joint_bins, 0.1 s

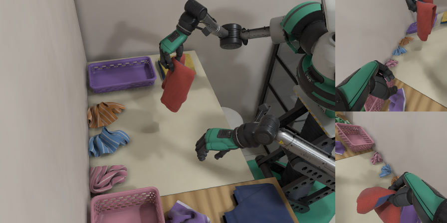R joints 68 32 -29 97 49 -101 17, 580 -179 1055, -4 -2 -100, 95 30 -4, 3, tips 15 36 126, 22 53 126, 4 55 126, -12 45 121, -28 49 110. L joints 74 67 -56 111 81 -59 7, 542 206 1004, 11 -9 -99, -81 57 -14, 20, tips 15 -30 125, 21 -64 125, 4 -65 125, -13 -65 122, -28 -67 109. Torso joints 229. Base. Camera 795 781 1772, -14 -71 -69, -98 20 0

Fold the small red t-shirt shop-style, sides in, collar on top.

126 133 133 127 137 128 115 0 128 128 128 128 128 128 128 128 128 128 128 128 128 128 128 128 128 128 128 128 128 128 53 128 128 128 128 128 128 128 128 128 128 128 128 128 128 128 128 128 128 128
